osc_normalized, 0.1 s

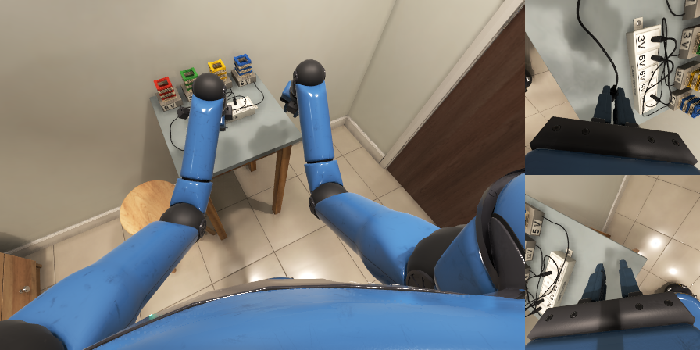R 673 -230 907, 41 -1 -91, -58 -77 -25, 26. L 653 19 906, 35 0 -94, 93 -14 35, 11. Camera 96 -13 1501, 50 -10 -86, -19 -98 0

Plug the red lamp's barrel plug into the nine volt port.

[0.000, 0.000, 0.000, 0.000, 0.000, 0.000, 0.44, 0.078, -0.010, 0.042, 0.128, -0.079, -0.113, 1.00]
